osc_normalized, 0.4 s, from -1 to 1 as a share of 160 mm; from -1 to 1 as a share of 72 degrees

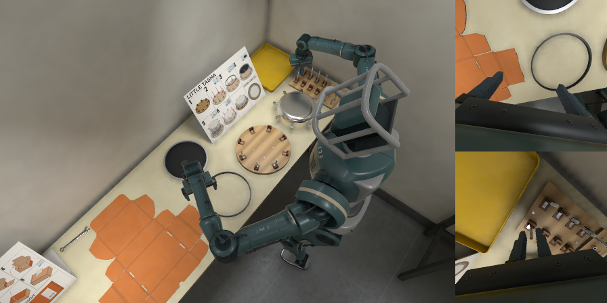R 450 -560 81, 0 -1 -100, -78 -63 0, 20. L 481 308 165, -1 1 -100, -58 -82 0, 110. Base. Camera 68 611 1381, 30 -38 -88, -84 -53 -6

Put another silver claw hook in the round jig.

[-0.002, 0.000, -0.006, 0.000, 0.000, 0.000, 1.00, 0.000, 0.000, 0.000, 0.000, 0.000, 0.000, -1.00, 0.000, 0.000, 0.000]
